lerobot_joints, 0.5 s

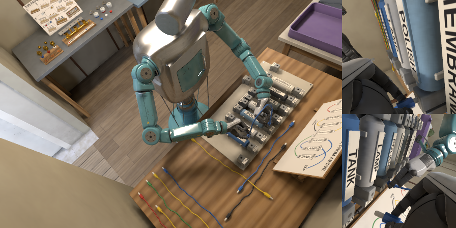R joints 44 38 -57 103 49 -28 -70, 559 -76 145, 87 13 -47, -17 98 -4, 3, tips 16 33 123, 16 58 126, 7 45 63. L joints 35 23 -40 84 68 -33 -107, 596 73 90, 86 -15 -49, 18 98 1, 3, tips 16 -34 124, 16 -59 126, 6 -45 63. Torso joints 358. Base. Camera 683 -483 1147, -45 21 -87, 70 69 -20
{"right_j1.pos": 43.9, "right_j2.pos": 37.8, "right_j3.pos": -56.9, "right_j4.pos": 102.5, "right_j5.pos": 48.7, "right_j6.pos": -28.1, "right_j7.pos": -70.2, "right_grip.pos": 3, "right_thumb_x.pos": 16.1, "right_thumb_y.pos": 33.4, "right_thumb_z.pos": 123.5, "right_index_x.pos": 16.4, "right_index_y.pos": 58.5, "right_index_z.pos": 125.5, "right_middle_x.pos": 6.7, "right_middle_y.pos": 44.8, "right_middle_z.pos": 62.5, "left_j1.pos": 34.9, "left_j2.pos": 23.2, "left_j3.pos": -39.9, "left_j4.pos": 83.7, "left_j5.pos": 67.5, "left_j6.pos": -32.8, "left_j7.pos": -106.5, "left_grip.pos": 3, "left_thumb_x.pos": 15.8, "left_thumb_y.pos": -33.9, "left_thumb_z.pos": 124.2, "left_index_x.pos": 16.2, "left_index_y.pos": -58.6, "left_index_z.pos": 125.5, "left_middle_x.pos": 6.4, "left_middle_y.pos": -44.9, "left_middle_z.pos": 63.1, "t1.pos": 358.5, "forward.pos": 0.0, "left.pos": 0.0, "turn_left.pos": 0.0}

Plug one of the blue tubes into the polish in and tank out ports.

{"right_j1.pos": 44.0, "right_j2.pos": 37.8, "right_j3.pos": -56.9, "right_j4.pos": 102.5, "right_j5.pos": 48.8, "right_j6.pos": -28.1, "right_j7.pos": -70.2, "right_grip.pos": 0, "right_thumb_x.pos": 17.2, "right_thumb_y.pos": 48.5, "right_thumb_z.pos": 118.5, "right_index_x.pos": 18.7, "right_index_y.pos": 42.5, "right_index_z.pos": 119.5, "right_middle_x.pos": 6.7, "right_middle_y.pos": 44.9, "right_middle_z.pos": 62.5, "left_j1.pos": 34.8, "left_j2.pos": 23.2, "left_j3.pos": -40.1, "left_j4.pos": 83.1, "left_j5.pos": 67.8, "left_j6.pos": -32.8, "left_j7.pos": -107.0, "left_grip.pos": 0, "left_thumb_x.pos": 18.2, "left_thumb_y.pos": -47.8, "left_thumb_z.pos": 119.7, "left_index_x.pos": 18.5, "left_index_y.pos": -44.7, "left_index_z.pos": 120.4, "left_middle_x.pos": 6.3, "left_middle_y.pos": -44.4, "left_middle_z.pos": 63.3, "t1.pos": 358.2, "forward.pos": 0.0, "left.pos": 0.0, "turn_left.pos": 0.0}
